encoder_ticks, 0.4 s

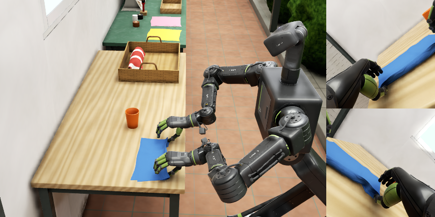R joints 63 45 -97 124 -11 -80 95, 492 -134 26, 51 -2 -86, 86 3 51, 39, tips 15 23 124, 21 77 125, 4 77 125, -13 76 121, -28 78 109. L joints 71 40 -107 123 -8 -81 102, 491 103 26, 51 -2 -86, -86 6 -51, 40, tips 15 -22 123, 21 -77 125, 4 -77 125, -12 -77 122, -28 -78 109. Torso joints 358. Base. Camera 476 1349 1061, 1 -86 -51, -100 -2 1
2761,2561,940,3459,1927,1140,3131,39,15,23,124,21,77,125,4,77,125,-13,76,121,-28,78,109,2856,2500,834,3444,1958,1129,3208,40,15,-22,123,21,-77,125,4,-77,125,-12,-77,122,-28,-78,109,358,0,0,2048

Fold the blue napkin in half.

2758,2559,938,3455,1928,1143,3132,57,15,5,125,21,77,125,4,77,125,-13,77,121,-27,79,109,2855,2498,833,3441,1959,1132,3208,54,15,-7,125,21,-77,125,4,-77,125,-12,-77,122,-28,-79,109,358,0,0,2048
